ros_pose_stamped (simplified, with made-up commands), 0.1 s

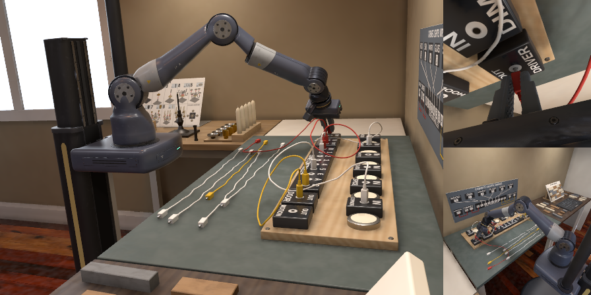R 669 310 892, 12 57 -81, -98 21 0, 12. Base. Camera 815 -1194 1187, -34 91 -22, 94 33 -7
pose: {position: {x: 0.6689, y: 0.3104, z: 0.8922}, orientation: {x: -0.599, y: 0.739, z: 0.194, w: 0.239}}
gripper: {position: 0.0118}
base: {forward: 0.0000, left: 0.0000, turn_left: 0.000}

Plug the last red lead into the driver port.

pose: {position: {x: 0.6681, y: 0.3096, z: 0.8850}, orientation: {x: -0.599, y: 0.740, z: 0.194, w: 0.237}}
gripper: {position: 0.0000}
